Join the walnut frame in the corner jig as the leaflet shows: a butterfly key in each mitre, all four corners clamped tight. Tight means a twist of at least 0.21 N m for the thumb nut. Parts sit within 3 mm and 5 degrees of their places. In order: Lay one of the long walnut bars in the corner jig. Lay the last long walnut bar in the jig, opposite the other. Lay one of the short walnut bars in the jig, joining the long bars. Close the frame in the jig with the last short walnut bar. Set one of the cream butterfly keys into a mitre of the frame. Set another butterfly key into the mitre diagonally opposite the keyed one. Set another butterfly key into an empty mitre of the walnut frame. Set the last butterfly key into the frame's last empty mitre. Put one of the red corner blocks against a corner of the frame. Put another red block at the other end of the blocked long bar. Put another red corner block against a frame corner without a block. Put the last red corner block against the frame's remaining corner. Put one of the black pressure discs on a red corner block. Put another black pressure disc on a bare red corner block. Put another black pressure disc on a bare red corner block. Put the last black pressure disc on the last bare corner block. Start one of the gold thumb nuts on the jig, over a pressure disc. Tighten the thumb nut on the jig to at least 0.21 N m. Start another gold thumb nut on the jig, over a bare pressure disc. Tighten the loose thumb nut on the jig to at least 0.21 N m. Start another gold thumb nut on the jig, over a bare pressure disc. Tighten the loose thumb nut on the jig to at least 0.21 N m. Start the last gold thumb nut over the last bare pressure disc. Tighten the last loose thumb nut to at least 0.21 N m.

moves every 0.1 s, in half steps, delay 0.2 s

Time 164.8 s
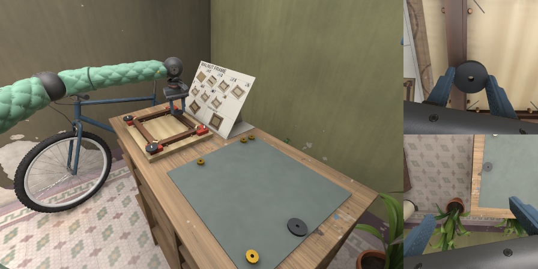C533 R581514312500600500423500564110e576514198 L466611478500600499408500461046e346561435

L457500624
L464502610502498501500e551498503
L473504582e546498502
Re502502516 L483504550
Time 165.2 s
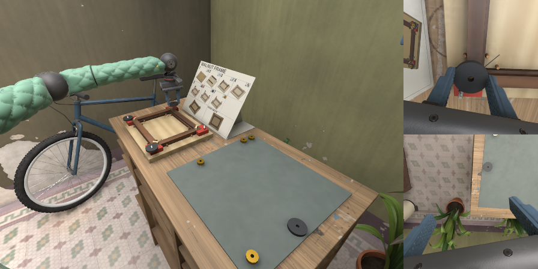C533 R581514312500600500423500564110e576514198 L457612504500600499408500460046e350561435

L492504523502500499500
hold
hold
hold
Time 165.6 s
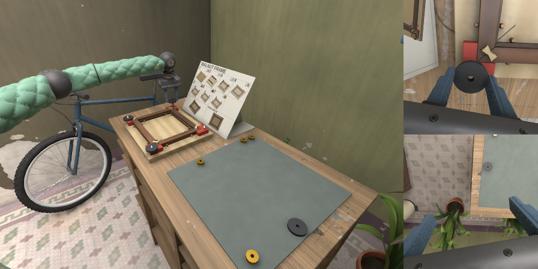C533 R581514312500600500423500564110e576514198 L455613511500600500408500460046e352560435

hold
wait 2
L501498496
hold
hold
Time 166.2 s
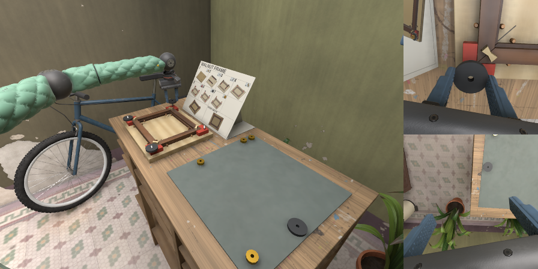C533 R581514312500600500423500564110e576514198 L455613511500600500408500460046e352560435

hold
L498498499
L498502499
L498504501
L498506501
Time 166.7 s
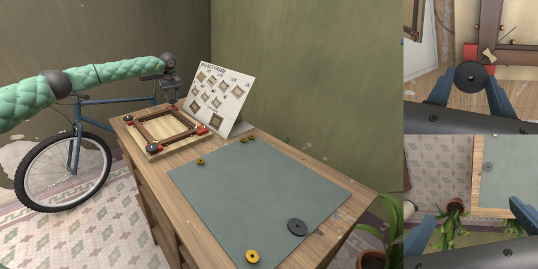C533 R581514312500600500423500564110e576514198 L456613511500600500408500460046e352560435

L498508499
L497508497
L498508499
L498508499
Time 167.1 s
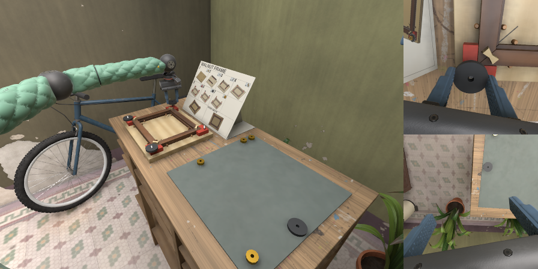C533 R581514312500600500423500564110e576514198 L456616511500600500408500460046e352561435

L499508498
L499506498
L498508499
L498508499
